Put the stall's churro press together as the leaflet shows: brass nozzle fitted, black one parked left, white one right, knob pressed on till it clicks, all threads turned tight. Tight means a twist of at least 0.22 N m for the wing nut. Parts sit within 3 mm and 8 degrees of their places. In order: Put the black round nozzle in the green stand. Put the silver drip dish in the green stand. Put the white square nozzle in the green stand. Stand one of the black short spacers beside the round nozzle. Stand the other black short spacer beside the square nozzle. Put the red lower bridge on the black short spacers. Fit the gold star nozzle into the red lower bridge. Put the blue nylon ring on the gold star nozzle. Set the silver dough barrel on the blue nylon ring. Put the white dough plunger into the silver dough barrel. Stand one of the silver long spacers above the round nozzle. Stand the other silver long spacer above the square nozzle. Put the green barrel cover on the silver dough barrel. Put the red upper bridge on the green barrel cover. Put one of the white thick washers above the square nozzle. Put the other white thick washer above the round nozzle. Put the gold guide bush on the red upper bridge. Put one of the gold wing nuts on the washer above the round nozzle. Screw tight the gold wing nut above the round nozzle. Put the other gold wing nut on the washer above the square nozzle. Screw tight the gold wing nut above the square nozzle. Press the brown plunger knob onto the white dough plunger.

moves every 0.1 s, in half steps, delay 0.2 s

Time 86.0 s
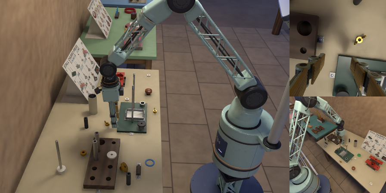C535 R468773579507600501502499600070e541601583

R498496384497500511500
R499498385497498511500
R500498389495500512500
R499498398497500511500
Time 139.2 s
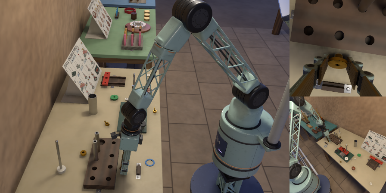C535 R484790512488599500501500600048e548604538

R502452499499498498500
R502440499500496494500
R502446501501494483500
R502460499502490472500
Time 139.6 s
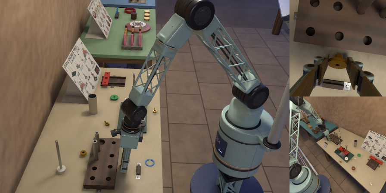C535 R484785512488599500500500600048e551601540

R501480498502488464500
R503492497501486462500
R504500499501486462500
R506502498504488463500
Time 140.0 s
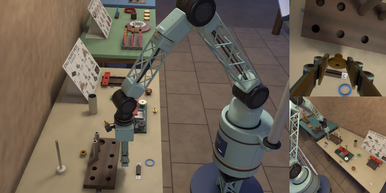C535 R485775512504600501494499600048e550600542

R506502498504488463500
R506502498506486463500
R504502501507486462500
R504504499507486462500
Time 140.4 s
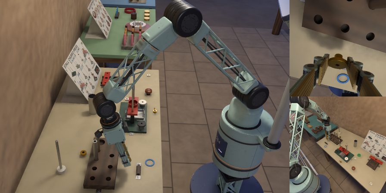C535 R486775512529595505484500599048e539611540

R504510499510486464500
R506518498510486464500
R506532498509488468500
R504542501509490474500
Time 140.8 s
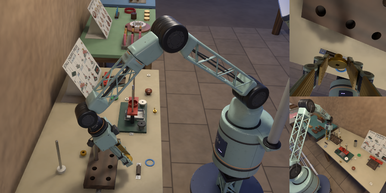C535 R487775512551585514474500597048e526627535

R504544501507494481500
R502540501505496488500
R501534502
R500528500
